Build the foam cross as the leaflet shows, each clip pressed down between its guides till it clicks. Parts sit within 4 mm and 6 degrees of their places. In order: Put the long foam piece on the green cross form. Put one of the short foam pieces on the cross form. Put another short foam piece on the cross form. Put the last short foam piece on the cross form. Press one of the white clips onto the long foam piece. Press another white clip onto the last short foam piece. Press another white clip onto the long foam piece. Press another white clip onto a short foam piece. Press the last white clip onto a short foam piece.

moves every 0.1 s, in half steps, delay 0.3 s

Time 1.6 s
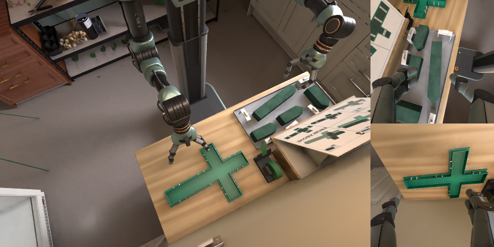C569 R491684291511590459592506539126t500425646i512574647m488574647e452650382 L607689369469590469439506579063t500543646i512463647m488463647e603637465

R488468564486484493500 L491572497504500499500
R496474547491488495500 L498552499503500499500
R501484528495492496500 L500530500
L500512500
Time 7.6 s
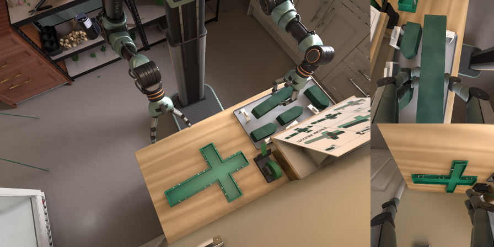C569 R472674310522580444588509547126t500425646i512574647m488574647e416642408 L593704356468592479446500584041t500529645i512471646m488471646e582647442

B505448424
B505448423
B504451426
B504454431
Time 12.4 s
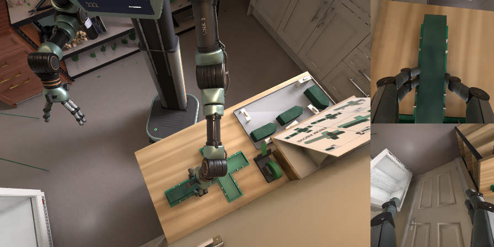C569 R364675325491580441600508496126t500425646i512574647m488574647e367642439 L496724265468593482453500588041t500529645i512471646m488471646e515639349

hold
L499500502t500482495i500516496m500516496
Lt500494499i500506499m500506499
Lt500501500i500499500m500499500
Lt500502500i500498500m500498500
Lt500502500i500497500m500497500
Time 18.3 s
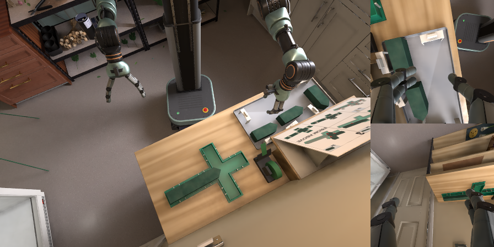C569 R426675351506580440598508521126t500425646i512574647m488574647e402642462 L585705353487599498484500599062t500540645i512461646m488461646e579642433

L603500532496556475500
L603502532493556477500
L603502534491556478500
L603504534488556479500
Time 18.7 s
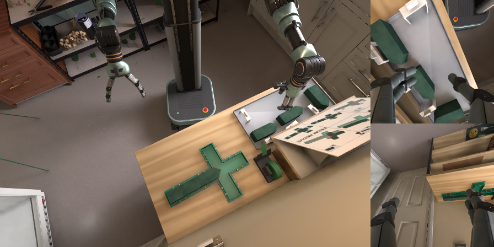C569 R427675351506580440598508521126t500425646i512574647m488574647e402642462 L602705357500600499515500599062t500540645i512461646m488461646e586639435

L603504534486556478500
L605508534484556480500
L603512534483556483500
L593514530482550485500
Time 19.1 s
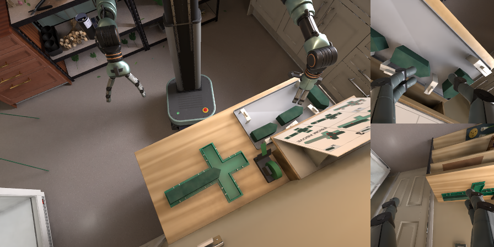C569 R427675351506580440598508521126t500425646i512574647m488574647e402642462 L625706364514599490553501585062t500540645i512461646m488461646e597632445

L584518527483544488500
L555518519488530492500
L532516511493518495500
L511510504497508497500
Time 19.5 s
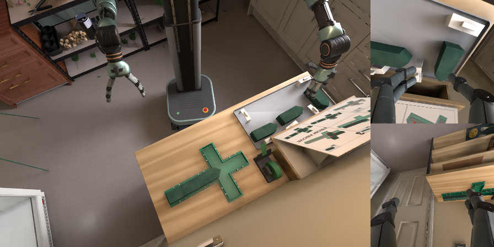C569 R427675351506580440598508521126t500425646i512574647m488574647e402642462 L646709370519594472582501558062t500540645i512461646m488461646e607623453

hold
L497498501
hold
hold
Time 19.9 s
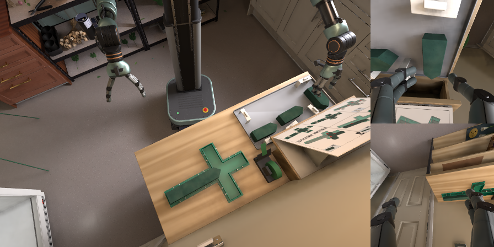C569 R427675351506580440598508521126t500425646i512574647m488574647e402642462 L655712372517592464589501545062t500540645i512461646m488461646e607622453

hold
L497510503
L499524504
L499536502
L497540501
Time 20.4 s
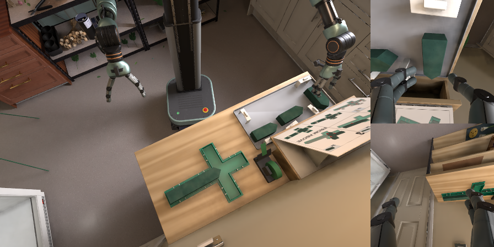C569 R427675351506580440598508521126t500425646i512574647m488574647e402642462 L655713372518591464589500545062t500540645i512461646m488461646e607622453

L497538501
L497530501
L497520501t500494500i500504500m500504500
L499510502t500498500i500502500m500502500
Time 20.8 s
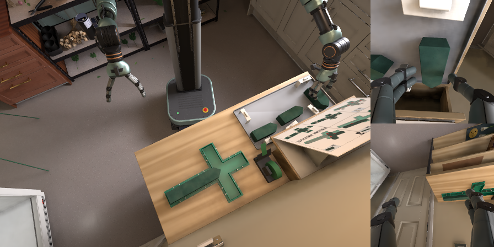C569 R427675351506580440598508521126t500425646i512574647m488574647e402642462 L655721372518592464589500545062t500540645i512461646m488461646e604626449

Lt500492500i500506500m500506500
Lt500501500i500500501m500501500
Li500499500m500499500
Lt500495500i500505500m500505500
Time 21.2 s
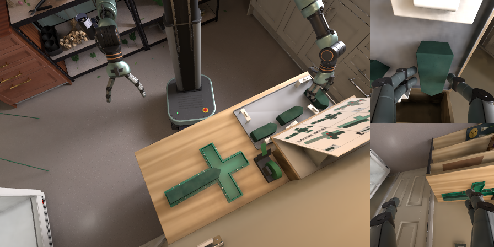C569 R427675351506580440598508521126t500425646i512574647m488574647e402642462 L655725372518592464589500545057t500537645i512463646m488463646e601629445

Lt500495500m500505500
hold
Lt500501500i500505500m500505500
Lt500495499i500504499m500504499
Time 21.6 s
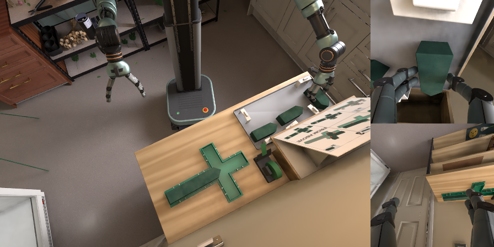C569 R427675351506580440598508521126t500425646i512574647m488574647e402642462 L655725372518592464589500545051t500534645i512466647m488466646e601629445

Lt500484497i500511498m500510498
Lt500474492i500517495m500516496
Lt500473491i500519495m500519495
L497488501t500474490i500521494m500521494
L497470501t500475491i500522494
L492442499
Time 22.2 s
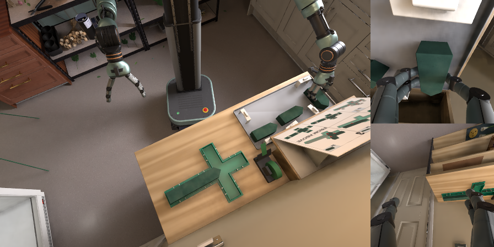C569 R427675351506580440598508521126t500425646i512574647m488574647e402642462 L655725372518592464589500545043t500530645i512470646m488470646e601629445

L477416498498498499500i500521494
L454408492498496499500
L428424488500496500500
L409440481499494502500
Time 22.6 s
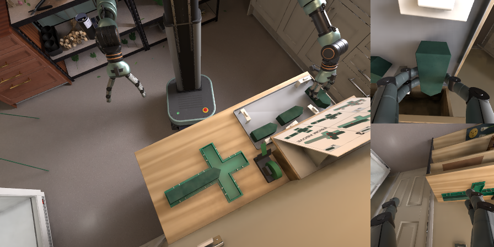C569 R427675351506580440598508521126t500425646i512574647m488574647e402642462 L654720372518592464589500545041t500528645i512471646m488470646e603626449

L400456478499492502500
L398468477500492500500
L394478476500492500500
L394484476499492502500
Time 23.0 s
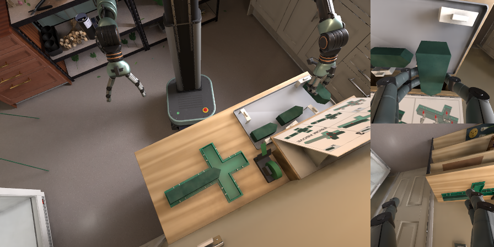C569 R427675351506580440598508521126t500425646i512574647m488574647e402642462 L642704369519591464588500548041t500528645i512471646m488470646e610618460

L392488477499492502500
L405490482500494500500
L431494486500496500500
L458496492
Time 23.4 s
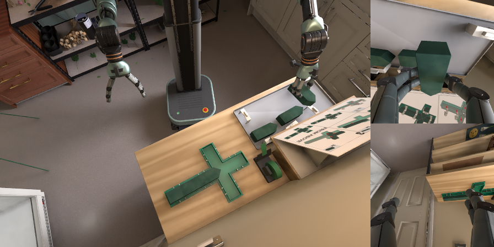C569 R427675351506580440598508521126t500425646i512574647m488574647e402642462 L620700364521591465585500553041t500528645i512471646m488470646e603625461

L482496496500498500500
hold
hold
hold
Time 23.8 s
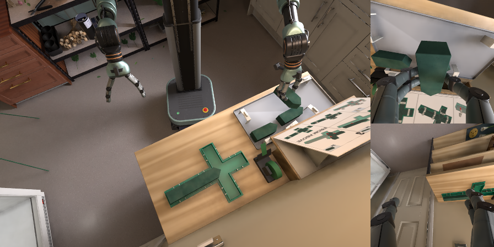C569 R426675351506580440598508521126t500425646i512574647m488574647e402642462 L605699361523591466583500556041t500528645i512471646m488470646e592635460

hold
hold
L497498503
hold
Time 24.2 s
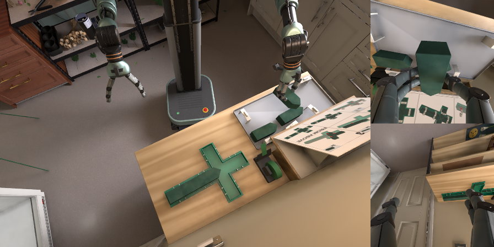C569 R427675351506580440598508521126t500425646i512574647m488574647e402642462 L605699361523591467582500557041t500528645i512471646m488470646e591636459

L499496504
L499496504
hold
B500500499
B501496490
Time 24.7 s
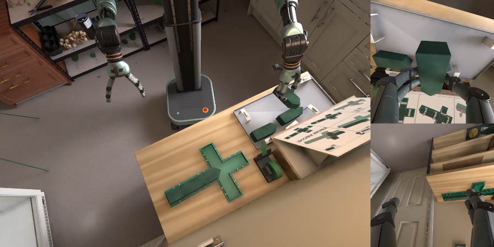C569 R427675351506580440598508521126t500425646i512574647m488574647e402642462 L605699361523591467582500557041t500528645i512471646m488470646e591636459

B502489473
B504482455
B504478443
B505476438
B504477441
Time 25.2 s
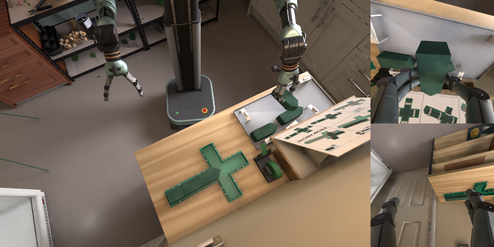C569 R422675353503580440598509517126t500425646i512574647m488574647e400642464 L601699357521592466584501554041t500528645i512471646m488470646e589635456

B504481452
B502488468
hold
hold
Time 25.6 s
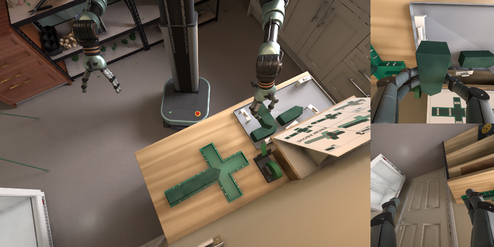C569 R394676362494580440600508501126t500425646i512574647m488574647e393642476 L571699336516591463592500539041t500528645i512471646m488470646e578636436

hold
hold
hold
hold
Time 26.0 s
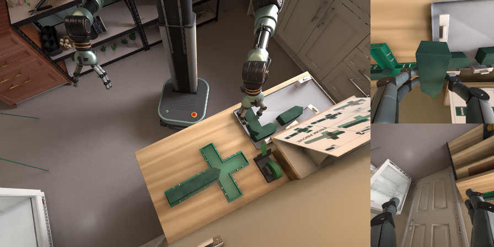C569 R386675367491580441600508495126t500425646i512574647m488574647e391642480 L561699331514591462594500534041t500528645i512471646m488470646e573635430

hold
hold
hold
L487498494
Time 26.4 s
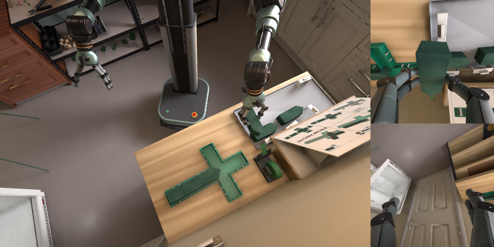C569 R387675367491580441600508495126t500425646i512574647m488574647e391642480 L562699331514592462594500534041t500528645i512471646m488470646e574635430

L471496481500498500500
L447496464500496500500
L429498450500494500500
L419500442500492500500
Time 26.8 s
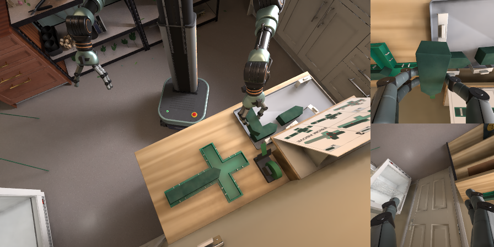C569 R387675367490580441600508495126t500425646i512574647m488574647e391642480 L561699331513591462594500534041t500528645i512471646m488470646e572636429

L420500443500492500500
L422502445499494502500
L423506448499494502500
L423510448499494502500
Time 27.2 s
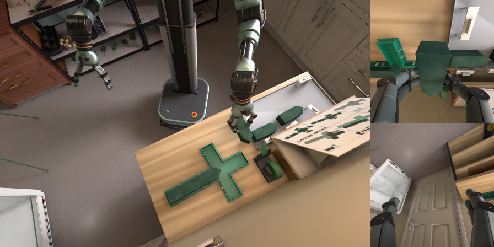C569 R387675367491580441600508495126t500425646i512574647m488574647e391642480 L548699321515592463593500538041t500528645i512471646m488470646e554645421

L427516447500494500500
L429526448498494499500
L432536453497494501500
L454538469
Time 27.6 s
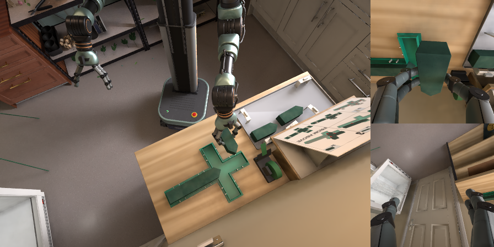C569 R387675367491580441600508495126t500425646i512574647m488574647e391642480 L532702309516592464591501542041t500528645i512471646m488470646e534648409

L479530486
L494518498
hold
L502498505t500476492m500521494
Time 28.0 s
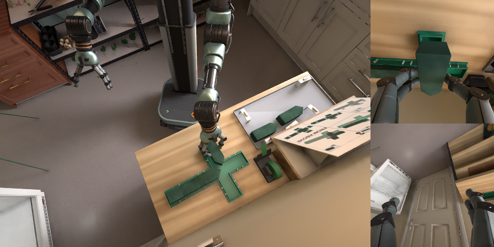C569 R387675367491580441600508495126t500425646i512574647m488574647e391642480 L519709299517592464589501545041t500528645i512471646m488470646e522644398

hold
L501500503
L502506501502500501500
L503514499
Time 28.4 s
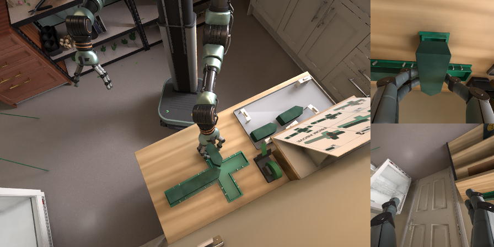C569 R387675367491580441600508495126t500425646i512574647m488574647e391642480 L518711299517592464589502545041t500528645i512471646m488471646e521644397

L506520496
L506520494
L505516493
L503518497
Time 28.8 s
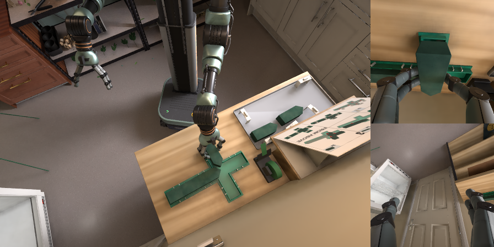C569 R387675367491580441600508495126t500425646i512574647m488574647e391642480 L518713298517592465589501545041t500529645i512471646m488471646e521643396

L502520501
L501522503
L499522504
L499520504
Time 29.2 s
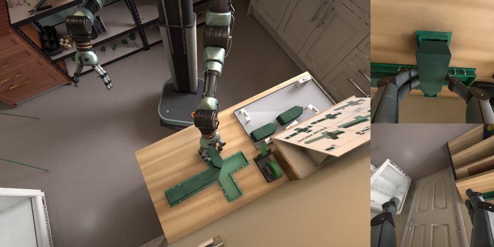C569 R387675367491580441600508495126t500425646i512574647m488574647e391642480 L519718297516592465589501545041t500529645i512471646m488471646e522642393

L499514504
L499506502
hold
L501500504
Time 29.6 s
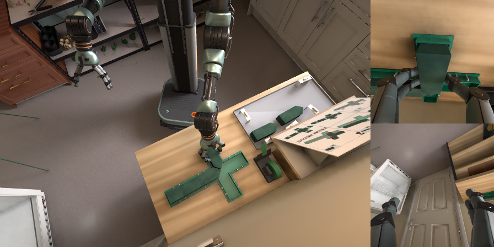C569 R387675367491580441600508495126t500425646i512574647m488574647e391642480 L519724297517592465589501545041t500529645i512471646m488471646e521641391

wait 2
L501500503t500488497i500511498m500511498
Lt500501500i500501500m500501500
Lt500501500i500499500m500499500
Lt500501500i500497500m500497500
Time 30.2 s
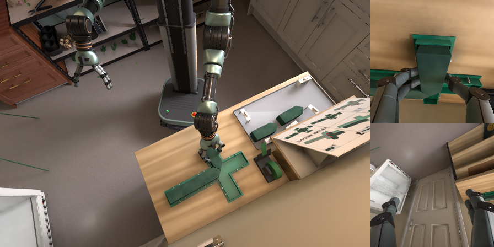C569 R387675367491580441600508495126t500425646i512574647m488574647e391642480 L519725297516592464589502545041t500529645i512471646m488471646e521641391

Lt500501500i500496500m500496500
Lt500505500i500493500m500493500
Lt500507500i500493500
Lt500505500i500496500m500497500
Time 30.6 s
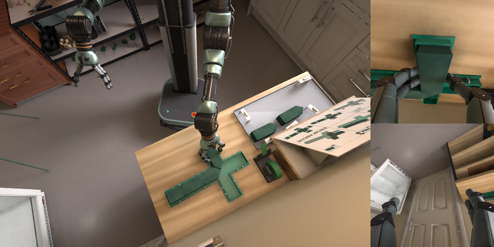C569 R387675367491580441600508495126t500425646i512574647m488574647e391642480 L519725297516592464589502545046t500533645i512469646m488469646e521640391

Lt500502500m500499500
hold
L501488503
L501470503
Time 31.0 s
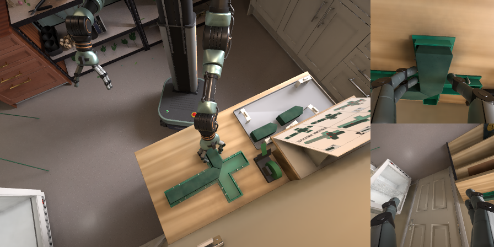C569 R387675367491580441600508495126t500425646i512574647m488574647e391642480 L519725297516592465589502545059t500538645i512462646m488463646e521640390

L513444506502504501500t500502500i500498500m500497500
L531418515504512499500
L555412530506522500500t500502500
L578424542511532500500
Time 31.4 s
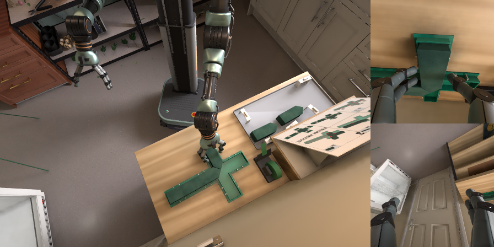C569 R387675367491580441600508495126t500425646i512574647m488574647e391642480 L519721297516592465589502545059t500539645i512462646m488463646e521641392

L595446548513538500500
L601462550515542499500
L602472553516544497500
L606476554516546497500
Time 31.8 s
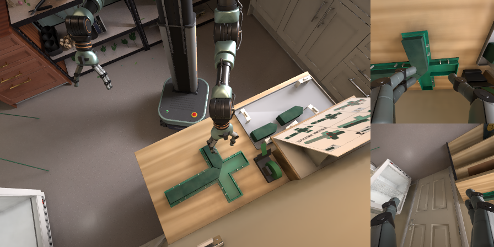C569 R387675367491580441600508495126t500425646i512574647m488574647e391642480 L531705304511594467596499528063t500540645i512461646m488460646e532645401

L604482553515544495500
L604486553515544495500
L604492555513544492500
L606494556513544492500
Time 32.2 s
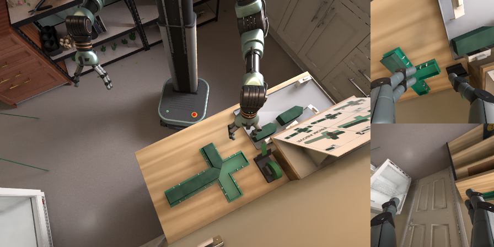C569 R387675367491580441600508495126t500425646i512574647m488574647e391642480 L553699314503597476600496497063t500541645i512461646m488460646e556642407

L604496555512544491500
L604496555512546489500
L604500555510546489500
L604504555508544488500
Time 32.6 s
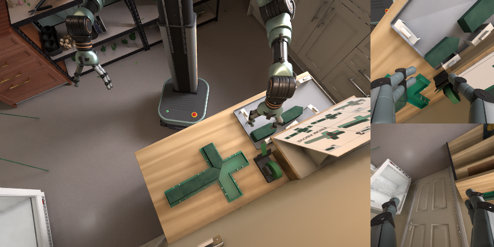C569 R387675367491580441600508495126t500425646i512574647m488574647e391642480 L574698326502599484593492465063t500541645i512461646m488460646e576632413

L599510556506544487500
L599516556507544486500
L597528555505542485500
L589544550505540487500
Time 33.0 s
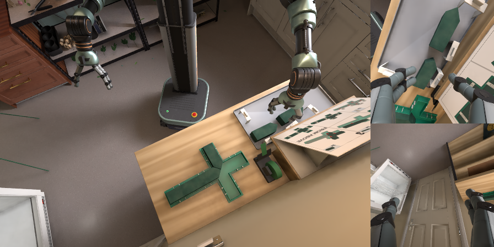C569 R387675367491580441600508495126t500425646i512574647m488574647e391642480 L596699337506599490576488436063t500541645i512461646m488460646e590619418

L569552539503532491500
L541550523500518494500
L514536509499508496500
L501516504
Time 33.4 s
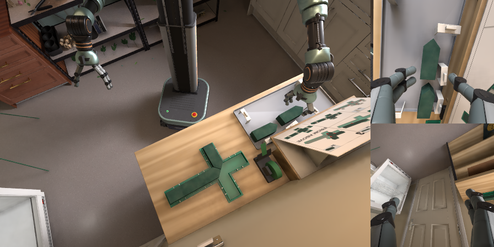C569 R387675367491580441600508495126t500425646i512574647m488574647e391642480 L616707347512599491553486416063t500541645i512461646m488460646e595612422

hold
hold
hold
L499498502
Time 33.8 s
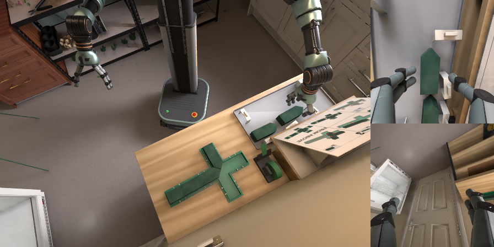C569 R387675367491580441600508495126t500425646i512574647m488574647e391642480 L620713349514599490547485413063t500541645i512461646m488460646e592617422

hold
L498508499
L498520499499500502500
L498532499
L497538501
L497538501
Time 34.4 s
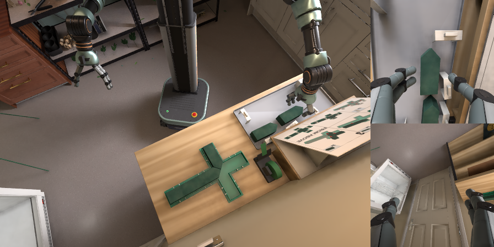C569 R387675367491580441600508495126t500425646i512574647m488574647e391642480 L620714349514598490547484413063t500541645i512461646m488460646e591618422

L497532501
L497518501t500494500i500504500m500504500
L499508502t500497500i500503500m500503500
L499502502t500495500i500505500m500505500
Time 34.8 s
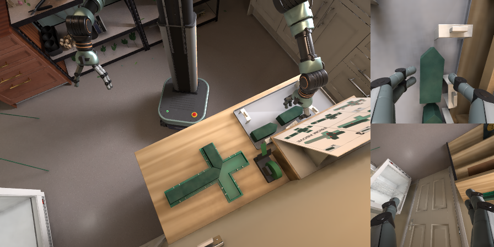C569 R387675367491580441600508495126t500425646i512574647m488574647e391642480 L620722349513599490548485413063t500541645i512461646m488460646e586624418

Lt500495500i500505500m500505500
Li500505500m500505500
Lt500495500i500505500m500505500
Lt500501500i500505500m500505500
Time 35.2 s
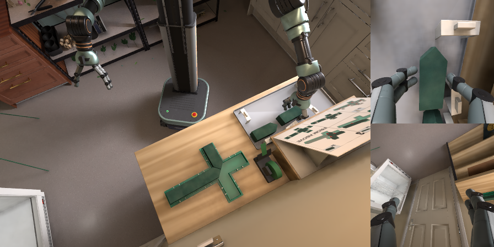C569 R387675367491580441600508495126t500425646i512574647m488574647e391642480 L620725349513599490548485413056t500537645i512464646m488463646e584626417

Lt500499500i500500501m500501500
Lt500489498i500507499m500507499
Lt500478494i500514497m500514497
Lt500473491i500520495m500520495
L499494502i500520494
